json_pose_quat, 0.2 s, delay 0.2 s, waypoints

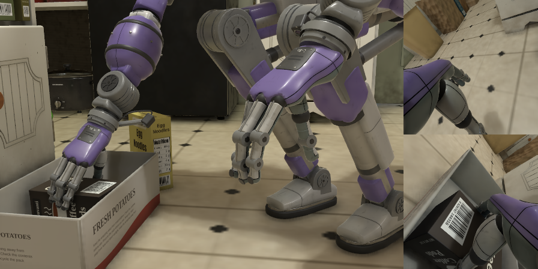R 458 -261 90, 16 -22 -96, 81 59 0, 96, tips 15 -12 123, 21 109 122, 4 102 126, -12 102 122. L 381 220 254, 0 0 -100, -100 0 0, 96, tips 15 12 123, 21 -106 124, 4 -106 125, -13 -107 122. Camera 764 622 413, -55 -81 -22, -82 57 -2
{"right": {"position": [0.458, -0.261, 0.090], "rotation": [0.124, 0.447, 0.884, -0.063], "gripper": 0.096, "thumb": [0.015, -0.012, 0.123], "index": [0.021, 0.109, 0.122], "middle": [0.004, 0.102, 0.126], "ring": [-0.012, 0.102, 0.122]}, "left": {"position": [0.381, 0.220, 0.254], "rotation": [0.001, -0.707, 0.707, 0.000], "gripper": 0.096, "thumb": [0.015, 0.012, 0.123], "index": [0.021, -0.106, 0.124], "middle": [0.004, -0.106, 0.125], "ring": [-0.013, -0.107, 0.122]}}

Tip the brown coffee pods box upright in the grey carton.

{"right": {"position": [0.459, -0.260, 0.094], "rotation": [0.119, 0.520, 0.843, -0.073], "gripper": 0.087, "thumb": [0.015, 0.008, 0.127], "index": [0.021, 0.096, 0.126], "middle": [0.004, 0.094, 0.127], "ring": [-0.012, 0.098, 0.123]}, "left": {"rotation": [0.000, -0.707, 0.707, 0.000]}}
